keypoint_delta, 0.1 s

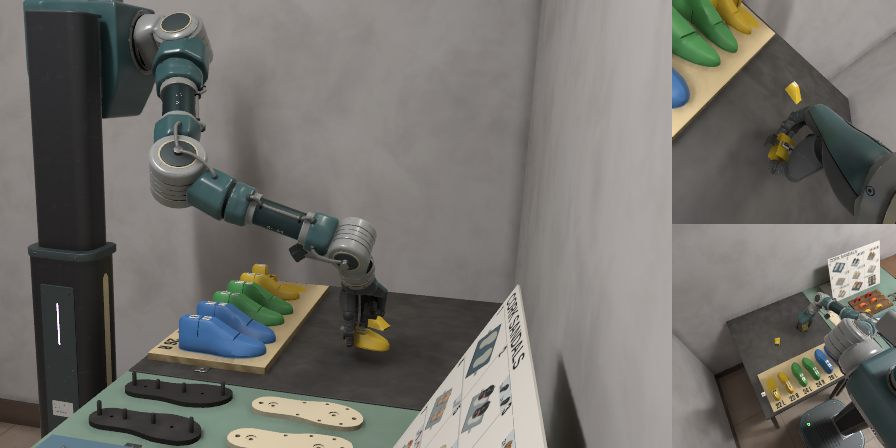R 50 461 1171, 0 100 -1, 27 1 96, 41, tips 15 17 125, 23 72 125, 6 74 125, -10 40 60, -21 39 54. Base. Camera 511, 1 21 98, 100 -4 0

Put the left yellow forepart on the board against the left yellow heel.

R484472535504500515495500488t503530492i499486496m500485496r500501498l500501498 B500500500
